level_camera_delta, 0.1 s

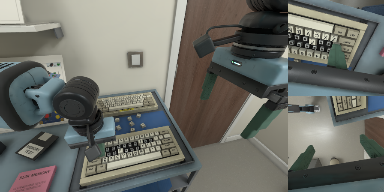R 175 169 189, 0 100 -1, -22 0 97, 110. L -133 345 193, 0 100 0, -97 0 -23, 0. Camera 400, 0 57 82, 100 0 0

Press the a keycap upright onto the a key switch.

R500500500 L500501500500500500500
